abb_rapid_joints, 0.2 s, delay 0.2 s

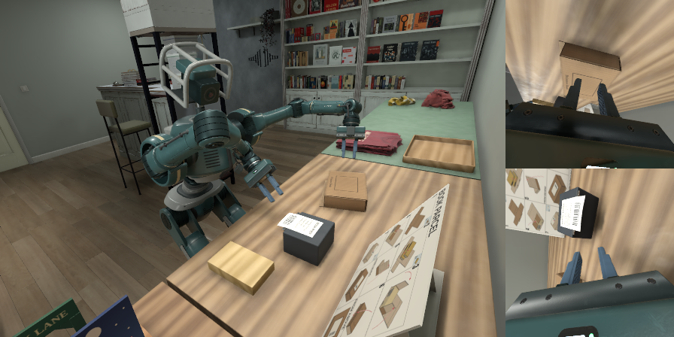R joints 118 -1 -110 129 -114 98 19, 375 -11 96, 78 -17 -60, -61 -41 -68, 31. L joints 113 73 -107 85 -58 80 -60, 483 381 124, 16 -47 -87, 94 33 0, 31. Torso joints 262. Base. Camera 812 -617 546, -60 68 -42, 77 63 -8
T_ROB_R: MoveAbsJ [118.4,-0.6,-110.0,128.8,-114.0,97.7,19.1], vmax, fine, tool0;
T_ROB_R: g_MoveTo 30.9;
T_ROB_L: MoveAbsJ [112.8,73.0,-106.9,85.4,-58.1,80.1,-59.9], vmax, fine, tool0;
T_ROB_L: g_MoveTo 31.1;
Set_torso [262.1];
Set_base [0.0,0.0,0.0];

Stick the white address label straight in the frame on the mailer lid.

T_ROB_R: MoveAbsJ [121.5,0.1,-115.3,132.0,-117.9,98.9,37.4], vmax, fine, tool0;
Set_base [-0.1,-0.2,0.0];
